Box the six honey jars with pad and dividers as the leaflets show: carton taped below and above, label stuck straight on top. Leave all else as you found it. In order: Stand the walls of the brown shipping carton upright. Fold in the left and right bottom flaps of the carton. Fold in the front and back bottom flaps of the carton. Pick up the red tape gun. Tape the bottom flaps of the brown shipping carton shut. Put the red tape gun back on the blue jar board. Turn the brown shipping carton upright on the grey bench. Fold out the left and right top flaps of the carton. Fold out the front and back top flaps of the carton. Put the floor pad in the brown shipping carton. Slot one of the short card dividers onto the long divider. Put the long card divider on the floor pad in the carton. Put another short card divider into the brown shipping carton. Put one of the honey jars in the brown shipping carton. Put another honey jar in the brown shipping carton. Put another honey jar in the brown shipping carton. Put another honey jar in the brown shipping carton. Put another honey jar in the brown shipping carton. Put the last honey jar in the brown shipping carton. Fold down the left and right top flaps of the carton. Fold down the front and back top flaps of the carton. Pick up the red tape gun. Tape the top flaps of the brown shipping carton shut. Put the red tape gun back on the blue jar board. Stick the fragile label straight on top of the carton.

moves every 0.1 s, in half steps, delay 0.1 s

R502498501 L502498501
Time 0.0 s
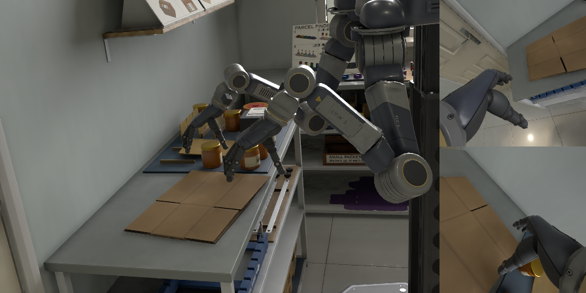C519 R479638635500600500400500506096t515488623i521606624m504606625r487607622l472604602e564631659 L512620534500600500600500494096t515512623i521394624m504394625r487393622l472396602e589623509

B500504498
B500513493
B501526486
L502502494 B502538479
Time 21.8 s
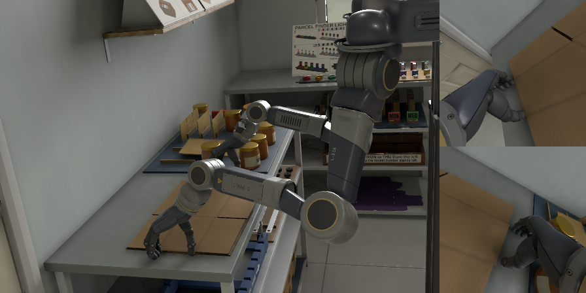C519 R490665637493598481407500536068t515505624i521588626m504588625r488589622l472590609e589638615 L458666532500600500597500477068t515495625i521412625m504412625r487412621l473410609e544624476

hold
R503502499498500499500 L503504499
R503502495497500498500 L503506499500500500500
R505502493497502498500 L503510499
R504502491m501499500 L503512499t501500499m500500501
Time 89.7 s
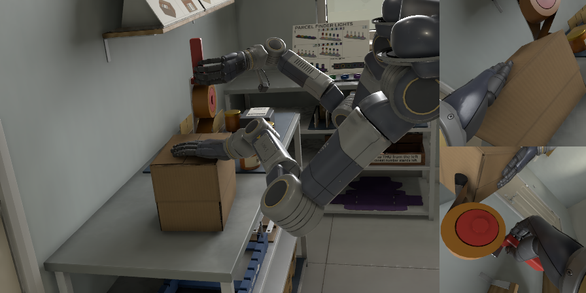C519 R481582634402502520480513403016t516532624i523564626m505562625r488560622l473558609e588619620 L480636578463589528572546449030t556396575i527357597m504346601r483355597l460378585e526614472

R499498497 Ll500501501
Li499503503r500502502
R498498492503500499500 Lm500502502
R498498482508498498500 Ll500500501
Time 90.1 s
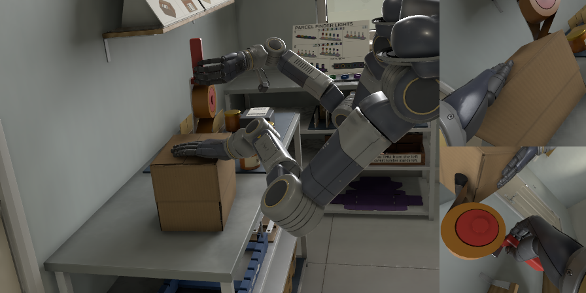C519 R481582634402502520480513403016t516532624i523564626m505562625r488560622l473558609e588619620 L480636578463589528572546449030t556396575i527357597m504346602r482355598l460378586e526614472

R498498474511498498500
R499496473512498496500 Li498503503
R499498477503500499500 Lt502502501l500499499
R497498483488506507500 Ll501500500
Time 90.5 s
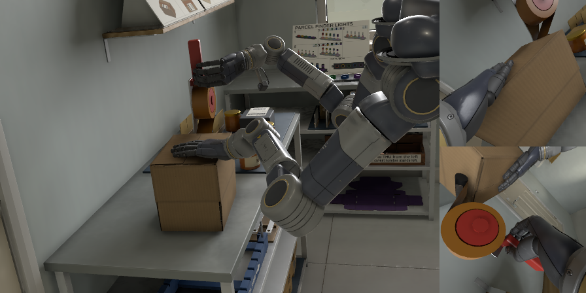C519 R480582629402503519482520404016t516532624i523564626m505562625r488560622l473558609e588619620 L480636578463589528572546449030t556396575i527357597m504346602r482355597l460377586e526614472

R496498488476510510500 Lt502502501
R498498489473512511500l501498499 Lt501501501l500499499
R498498489473512511500t503539481i497476489l502496499 Ll499500499
R498498489473510511500 Lm499502502
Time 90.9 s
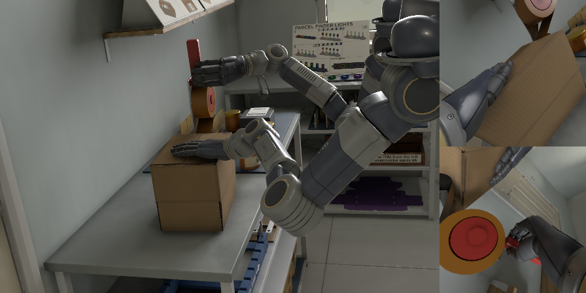C519 R480582627404500527473502404016t511529625i523559624m505561625r488561622l473561610e589624614 L480636578463589528572546449030t555396575i527357597m505346602r483355597l460376585e526614472

R498496489474510509500t507542481i498482492m500492497l501495498 Li499502503l500501500
R498496489474510509500t510543481i501486494m500493497
R498496489480506508500t512544480i502488495m500494497l500494498
Ri501489495l499494499 Lt502501500
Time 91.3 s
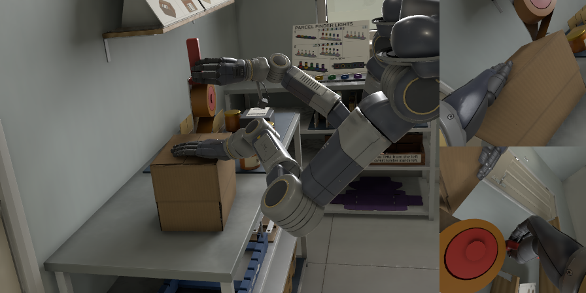C519 R479582626406498535466483407016t507526625i519555623m505559624r488563622l474564609e590628607 L480636578463589528572546449030t555396575i526357597m504347602r482355597l460378585e526614472

Rt514545480i500488495m500495498 Li499503503m500502503
Rt515545480 Lt501501500
Rt516545479l498492498 Lt504501501i499503502
Ri499488494 Li499502502m500502501r499502502
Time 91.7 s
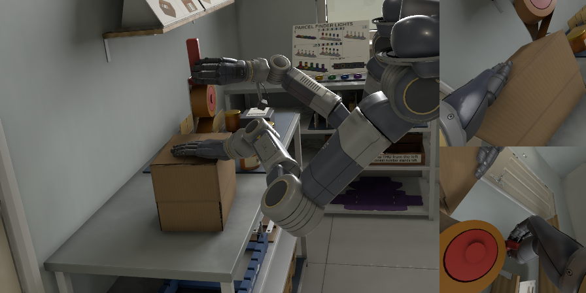C519 R479581626406498535466482408016t508526625i521555623m505559624r488563622l474565610e591629606 L480636578463589528572546449029t554396574i526357597m504346602r483355597l460378585e526614472

Rt516546479l497492499 Lm500501501
Rt517546479r500493498l497493499 Lm500503502
Rt517546478i499489495l496492499
R498494489 Lt501501501i500502503m500503503
